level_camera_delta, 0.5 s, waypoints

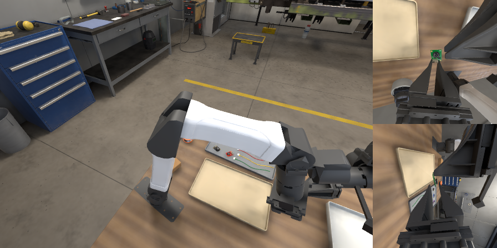R 339 497 227, -90 38 20, -39 -92 1, 19. L 300 498 214, 29 94 -17, 80 -33 -50, 13. Camera 649, 0 70 72, 100 0 0

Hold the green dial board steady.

R478510504499501501500 L500500500500500500497
